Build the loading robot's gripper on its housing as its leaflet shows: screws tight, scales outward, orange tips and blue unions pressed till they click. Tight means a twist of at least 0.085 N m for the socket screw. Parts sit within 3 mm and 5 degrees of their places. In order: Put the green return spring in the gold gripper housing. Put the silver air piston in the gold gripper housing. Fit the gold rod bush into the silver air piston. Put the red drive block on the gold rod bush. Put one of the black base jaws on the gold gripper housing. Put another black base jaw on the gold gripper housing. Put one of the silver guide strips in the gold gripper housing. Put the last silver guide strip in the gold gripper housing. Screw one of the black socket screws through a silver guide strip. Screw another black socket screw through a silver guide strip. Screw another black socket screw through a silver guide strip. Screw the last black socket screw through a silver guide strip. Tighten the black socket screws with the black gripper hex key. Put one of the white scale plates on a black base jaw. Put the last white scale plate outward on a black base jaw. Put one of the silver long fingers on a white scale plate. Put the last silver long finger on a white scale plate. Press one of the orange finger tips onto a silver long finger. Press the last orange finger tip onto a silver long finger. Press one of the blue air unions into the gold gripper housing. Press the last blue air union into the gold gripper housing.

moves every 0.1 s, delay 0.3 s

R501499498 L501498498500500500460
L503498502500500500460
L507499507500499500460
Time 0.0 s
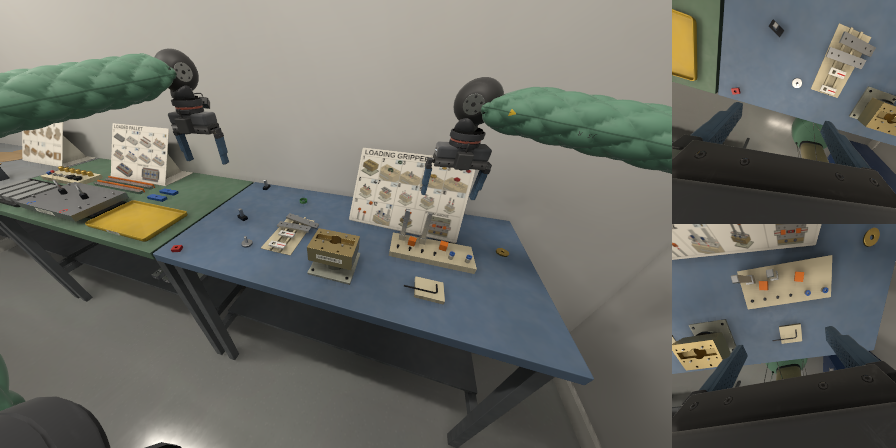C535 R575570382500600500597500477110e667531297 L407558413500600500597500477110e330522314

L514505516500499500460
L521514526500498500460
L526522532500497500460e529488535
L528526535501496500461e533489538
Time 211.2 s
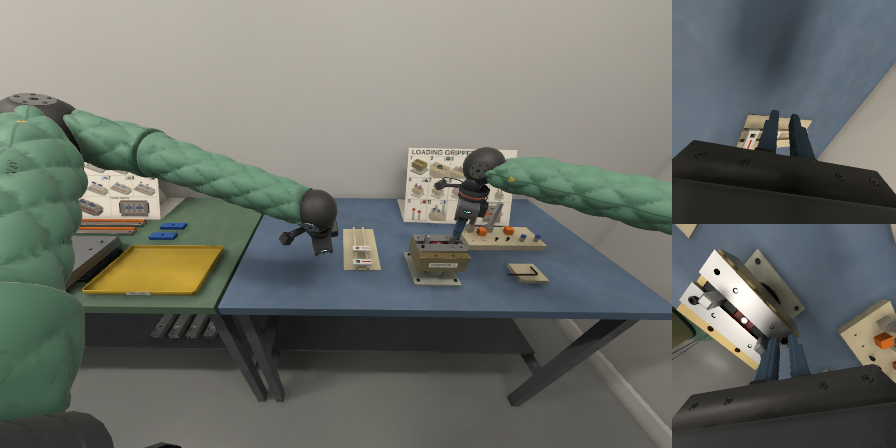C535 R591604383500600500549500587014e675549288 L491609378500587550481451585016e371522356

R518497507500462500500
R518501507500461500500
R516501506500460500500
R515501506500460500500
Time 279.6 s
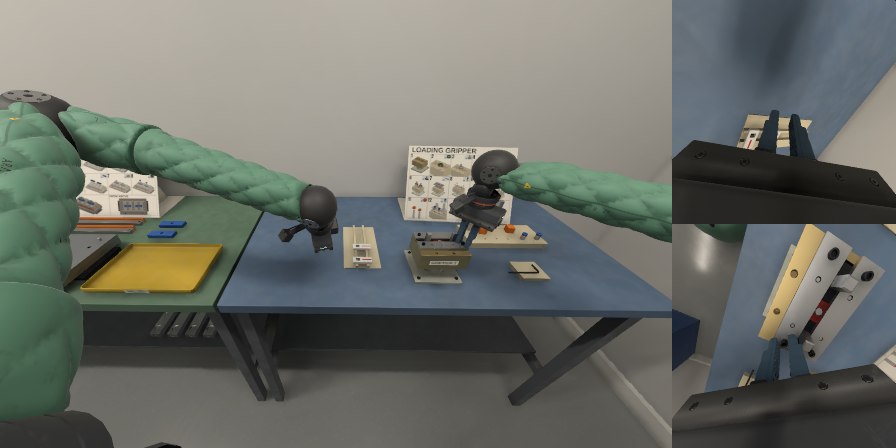C535 R591603372500600500431500572013e679552282 L491607379500587550481451585016e371521356

R499498499500449501500
R500499499500448501500e498500503
R500499499500448500500
R499498499500448500500
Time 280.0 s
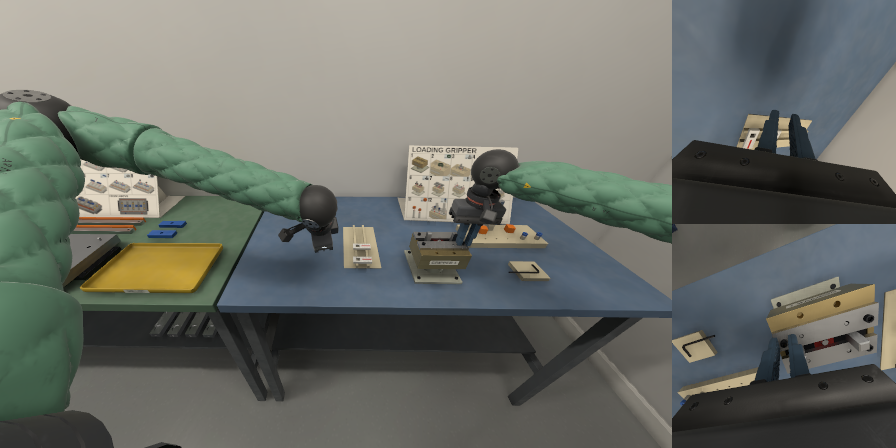C535 R591603372500600500401500511013e679552282 L491607379500587550481451585016e371521356

R499497500500448500500
R500499499500448500500e498501504
R500499499500448500500
R500498499500447500500
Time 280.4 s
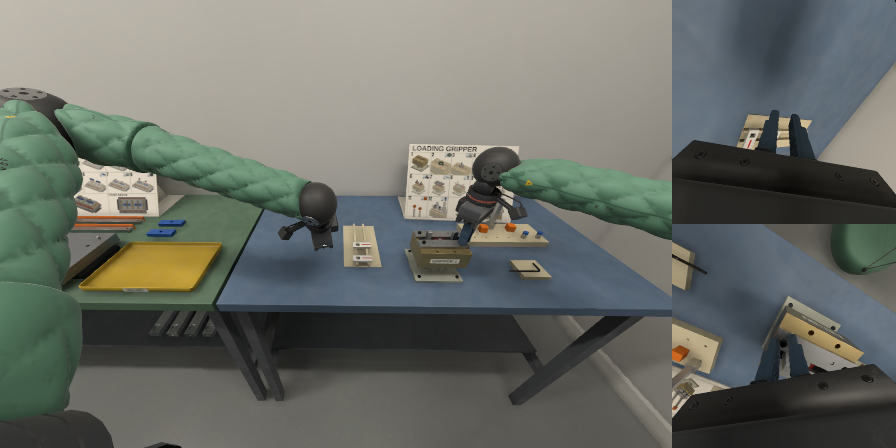C535 R591602372500600500430500429013e679551282 L491605379500587550481451585016e370520355

R499499499500448500500
R499498499500449500500e498502504
R499499499500449500500
R499498499500447500500
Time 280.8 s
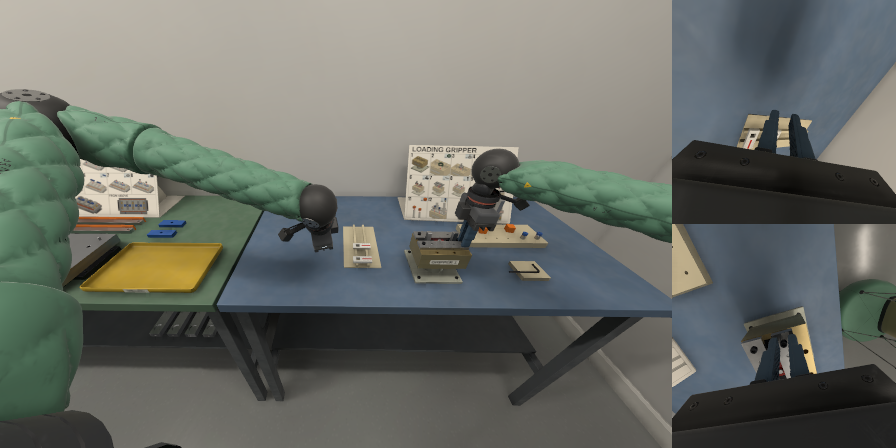C535 R591603372500600500502500400013e679552282 L491606379500587550482451585016e371521356

R499499499500447500500e497502505
R500499499500448500500
R500499499500447500500
R499499499500448500500
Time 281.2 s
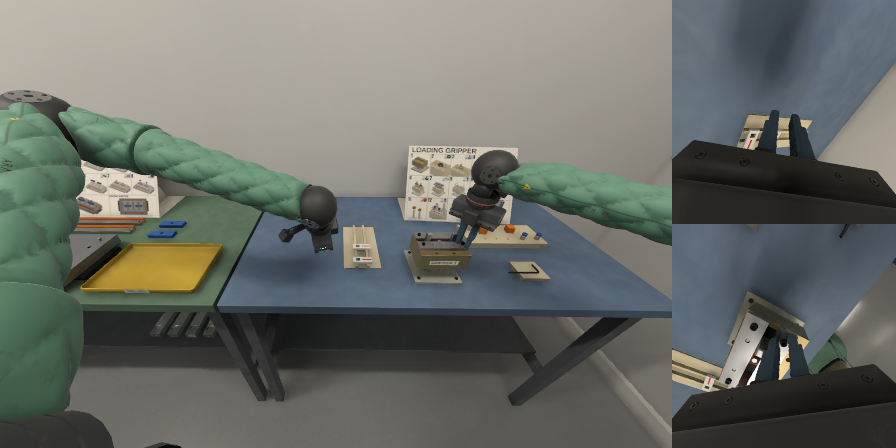C535 R591603372500600500573500431013e679554282 L491607379500587550482451585016e371521356

R499498499500448500500e497501505 Le502503502
R500498499500452500500
R500498499500471500500
R499499499
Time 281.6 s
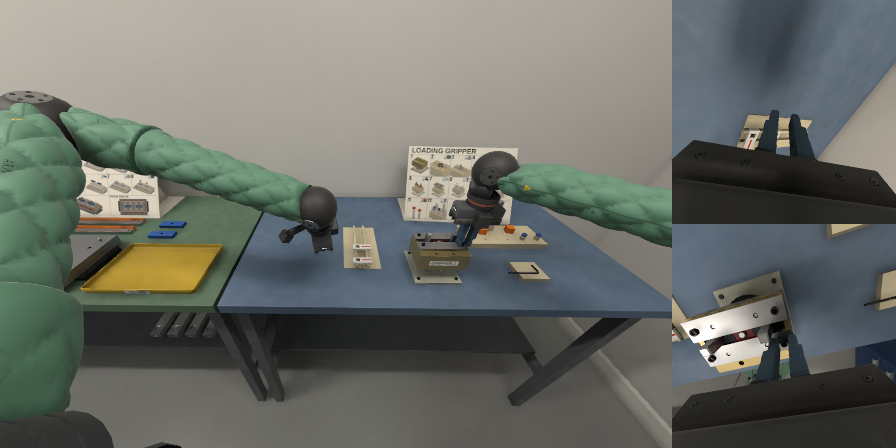C535 R591604372500600500600500505013e679555282 L491608379500587550482451585016e371522356

R499499499500499499500
hold
R499498499500500500487
hold
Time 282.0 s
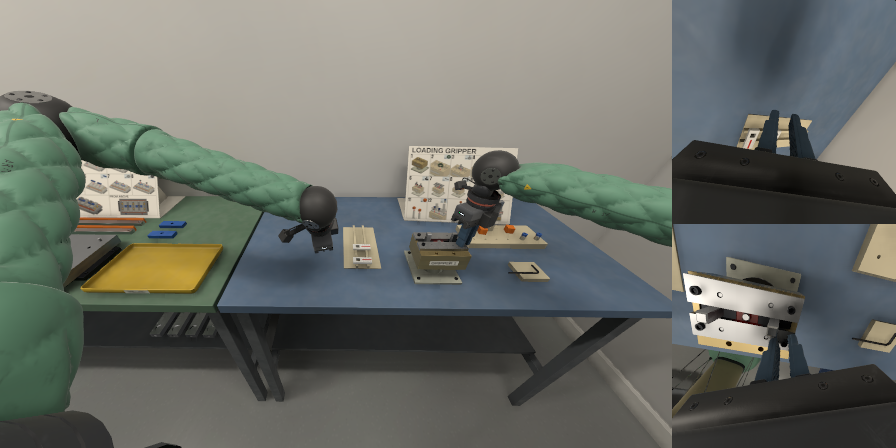C535 R591604372500600500592500540013e679555282 L491607379500587550481451585016e371522356

hold
hold
hold
hold
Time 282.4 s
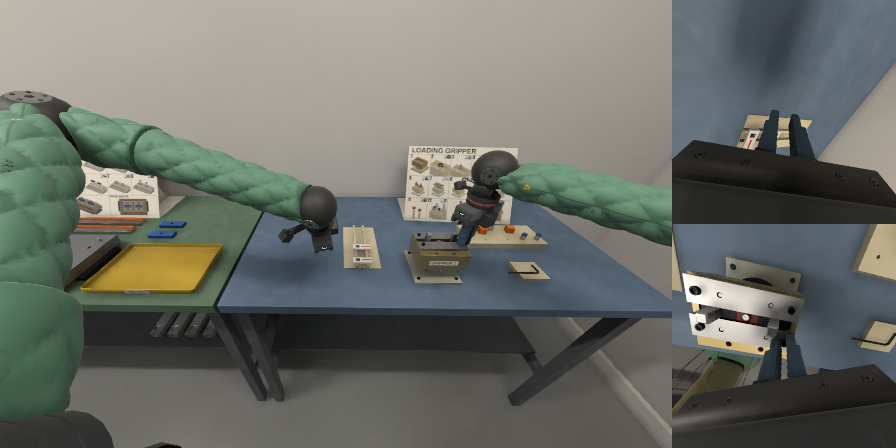C535 R591604372500600500592500540009e679554282 L491607379500587550481451585016e371522356

R499499499500503500500
R499499499500522500500
R499499499500542500500e498501504
R499499499500550500500
R499499499500551500500
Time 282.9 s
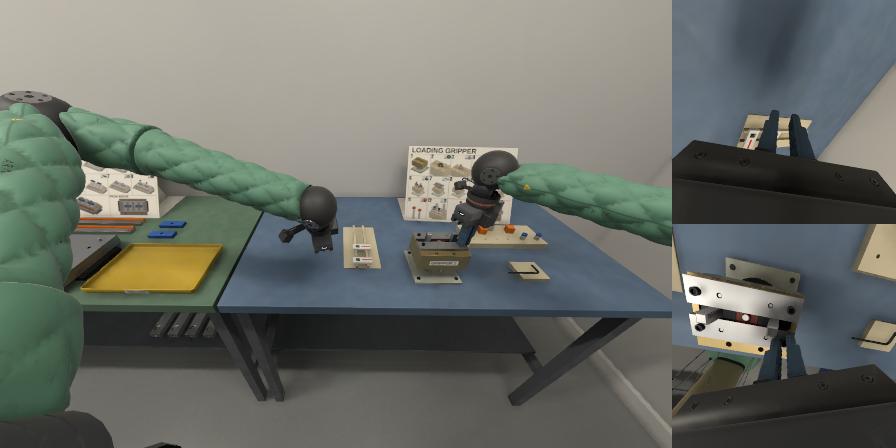C535 R591604372500600500592500538008e679554282 L491607379500587550482451585016e371522356

R499499499500552500500e498500504 Le502503501
R499499499500552500500
R499499499500552500500
R499499499500553500500
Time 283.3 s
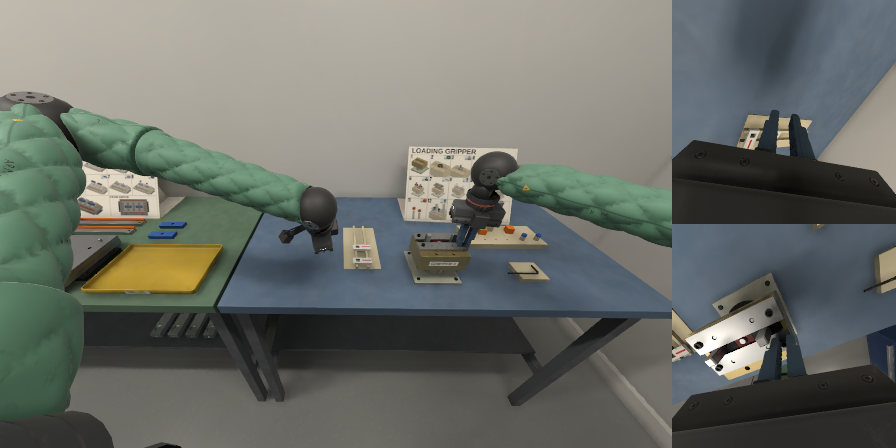C535 R591604372500600500595500469008e679555282 L491608379500587550481451585016e371522356

R499499499500552500500e497500505
R499499499500552500500
R500499499501552499500
R500499499500553499500e497500505
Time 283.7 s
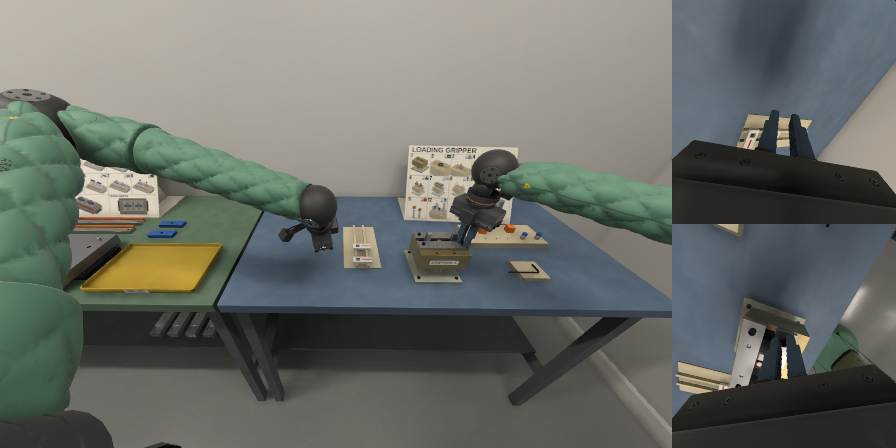C535 R591603372500600500544500410008e679554282 L491607379500587550481451585016e371521356

R499499499500552500500
R499499499501552500500
R499499499501551500500
R499499499500552500500e497499505
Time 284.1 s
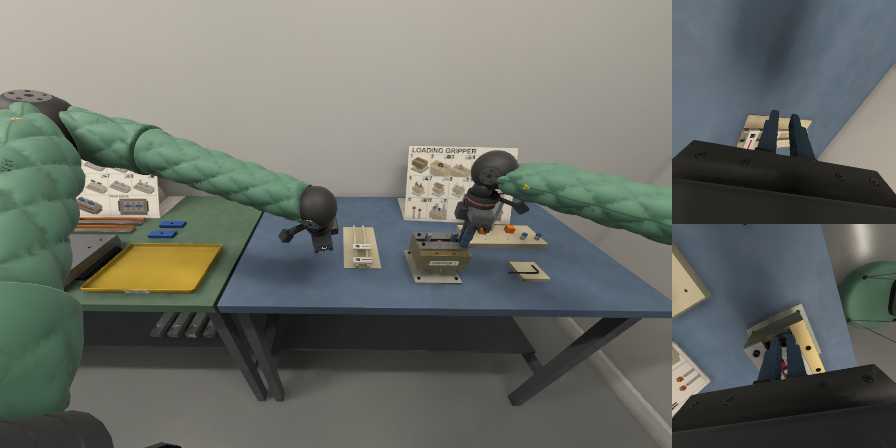C535 R591604372500600500466500406008e679553282 L491607379500587550482451585016e371521356

R499499499500553500500
R499499499500552500500
R499499499500551500500
R499499499500552500500e498499504 Le502502501
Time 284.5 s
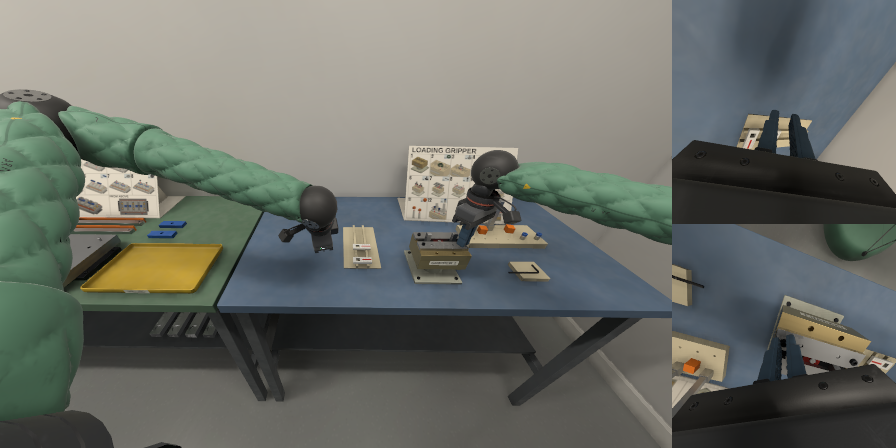C535 R591604372500600500409500459008e679553282 L491607379500587550481451585016e371521356

R499499499500551500500
R499499499500552499500
R499499499500552499500
R499499499500552500500e497500505
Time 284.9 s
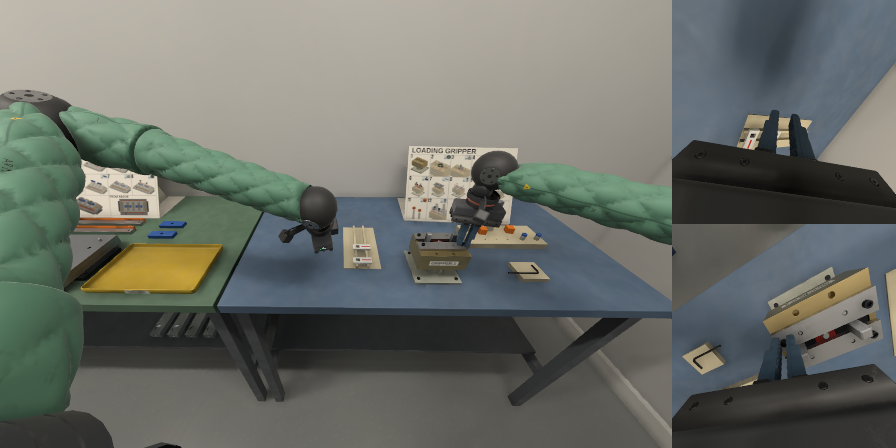C535 R591604372499600500407500536008e679552282 L491607379500587550481451585016e371521356

R499499499500552500500
R499499499500553500500
R499499499501552500500e498500503
R499499499500548500500
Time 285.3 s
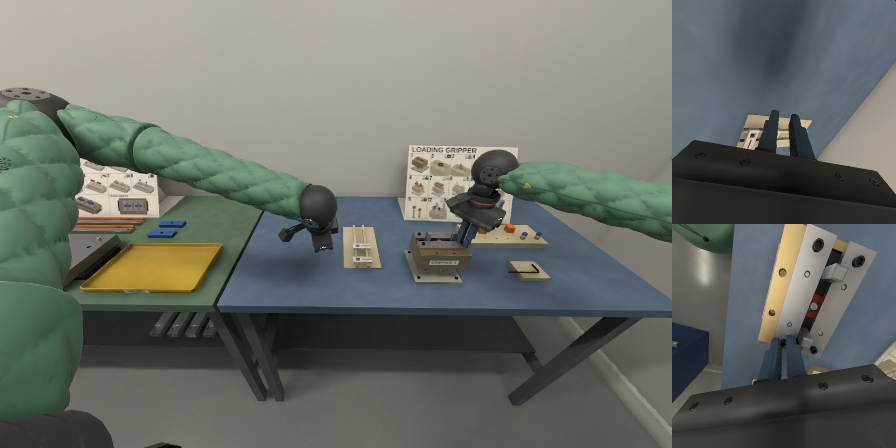C535 R591603372500600500451500587008e679552282 L491607379500587550481451585016e371520356

R499499499500530500500
R499499499500510500500
hold
hold
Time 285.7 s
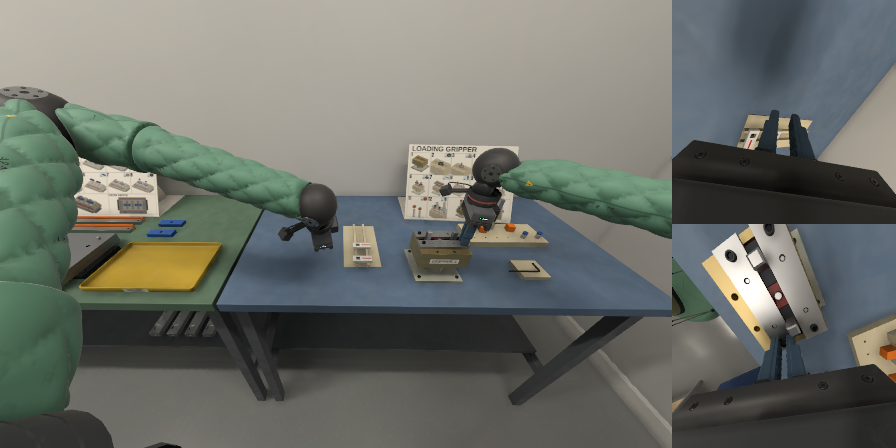C535 R591602372500600500537500593008e679550282 L491606379500587550481451585016e371520356

R499499499500500500510
R499499499500500500505
hold
hold
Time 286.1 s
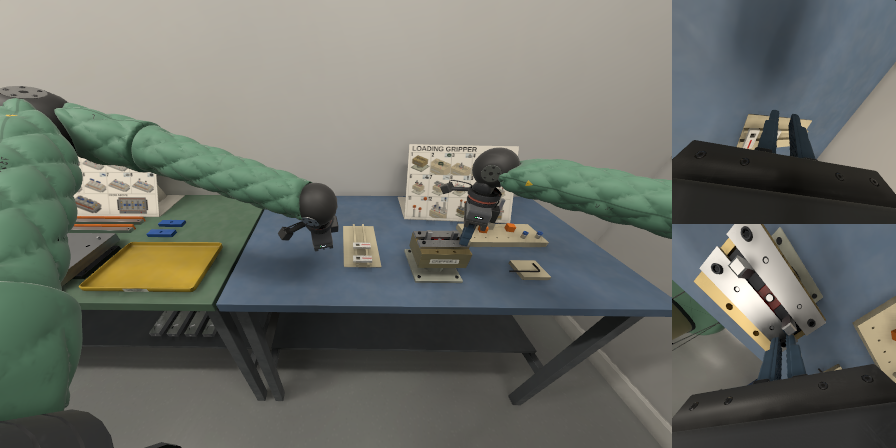C535 R591602372500600500545500589008e679550282 L491606379500587550481451585016e371520355

R500498499500496500500
R500498499500478500500
R499498499500458500500
R499498499500449500500e499503503
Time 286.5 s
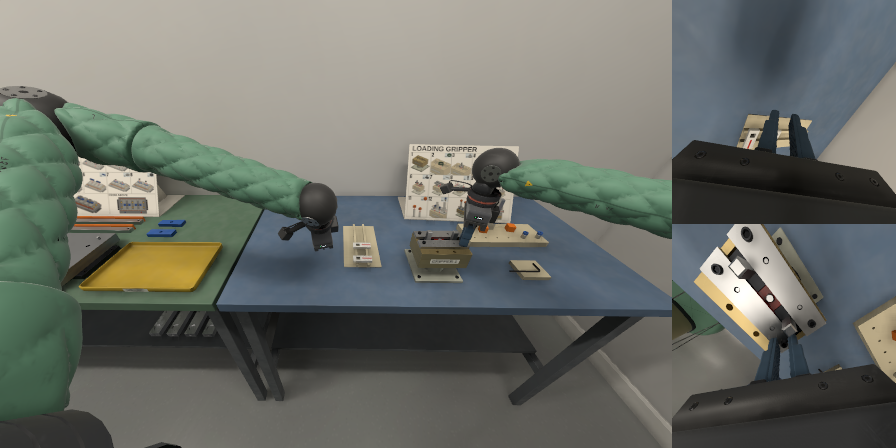C535 R591602372500600500544500590013e679550282 L491606379500587550481451585016e371520355

R500498499500448500500
R500498499500448500500
R499499499500449500500e498501504
R499499499500448500500
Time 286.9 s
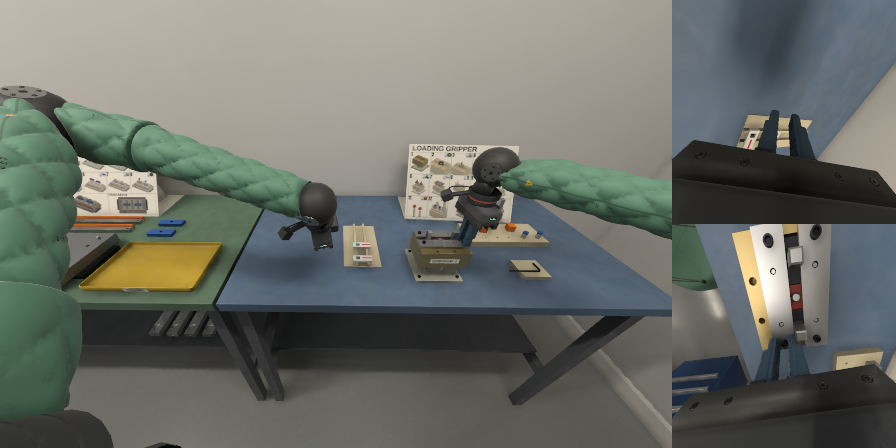C535 R591602372500600500493500600013e679550282 L491605379500587550481451585016e371520355

R499498499500449500500
R499499499500448500500
R499499499500448500500e499502503
R500498499500448500500
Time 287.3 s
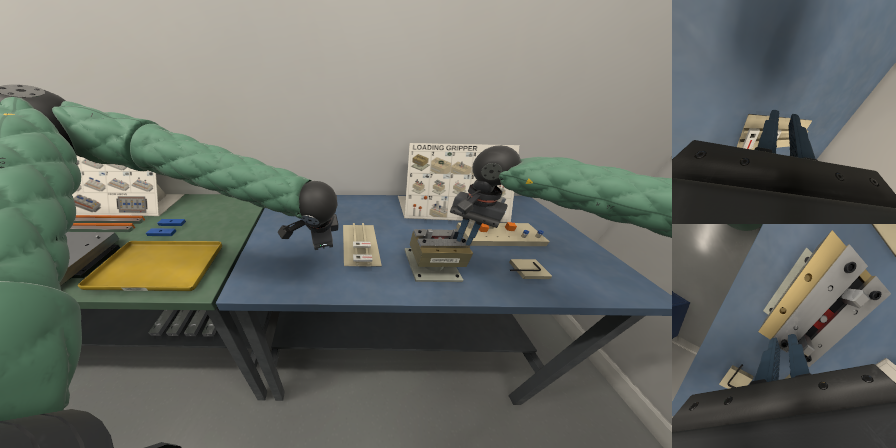C535 R591601372500600499418500557013e679550282 L491605379500587550481451585016e370519355

R500498499500448500500
R499499499500449501500e497503505
R499499499500448501500
R500499499500448500500
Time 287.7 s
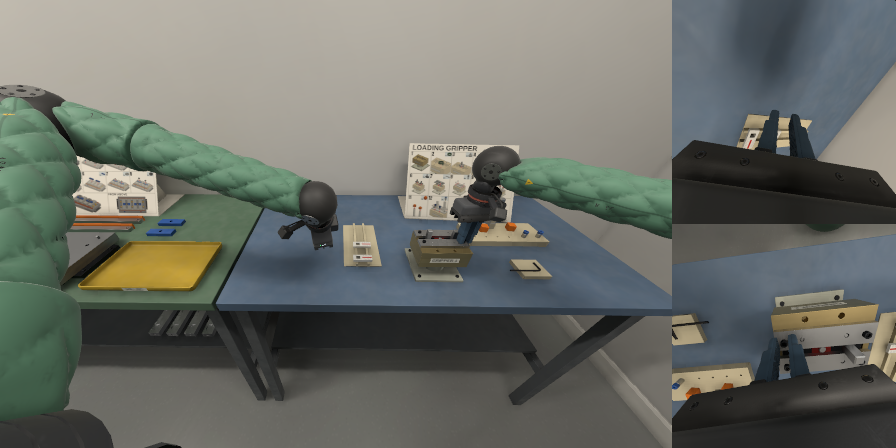C535 R591601372500600500402500481013e679550282 L491605379500587550481451585016e370519355

R500499499500448500500
R499498499500448500500e497501505
R499498499500448500500
R499498499500449500500
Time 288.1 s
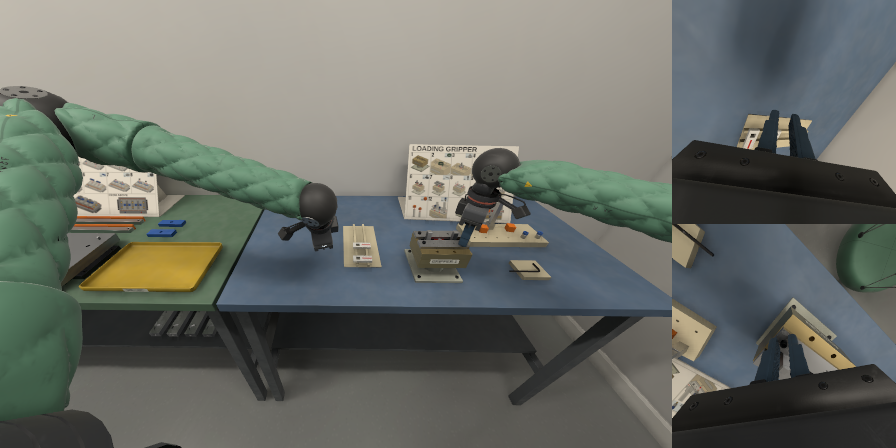C535 R591602372500600500445500416013e679552282 L491606379500587550482451585016e371520355

R500499499500448500500
R500498499500448500500e497502505
R499498499500449500500
R499499499500447500500
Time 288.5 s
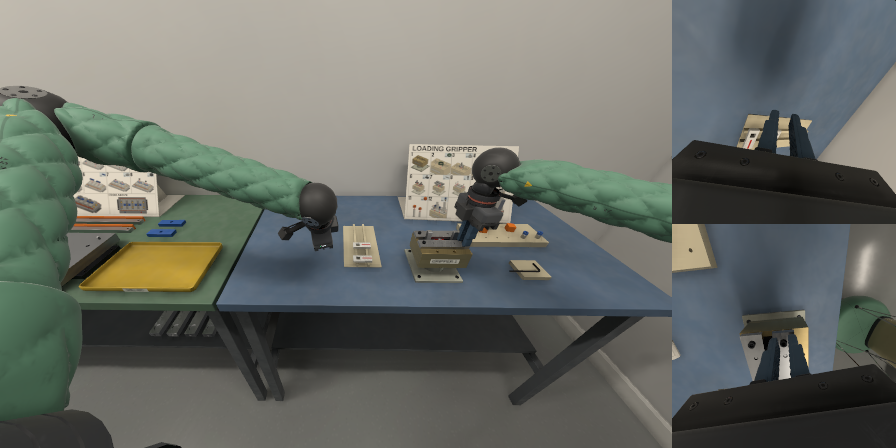C535 R591602372500600500522500402013e679553282 L491606379500587550481451585016e371520355

R499500499500448500500e497502505 Le502503501
R500498499500449500500
R500498499500449500500
R499498499500447500500
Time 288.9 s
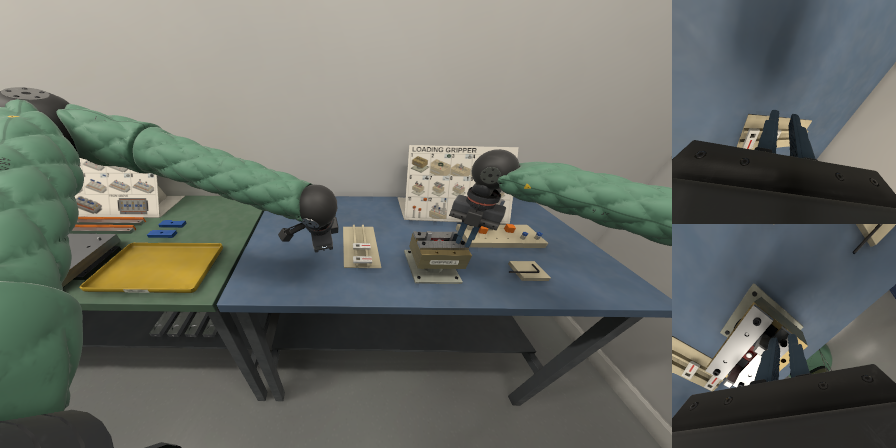C535 R591603372500600500585500448013e679554282 L491606379500587550482451585016e371520356

R499499499500451500500e497501505
R499499499500471499500
R499498499500490499500
hold
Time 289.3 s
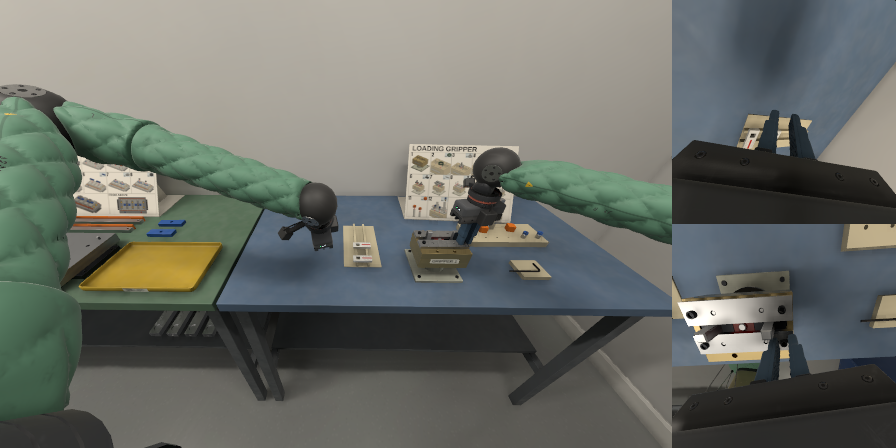C535 R591602372500600500597500524013e679554282 L491606379500587550481451585016e371519355

hold
R500499499500501500486
hold
R500498499500500500500
R499498499
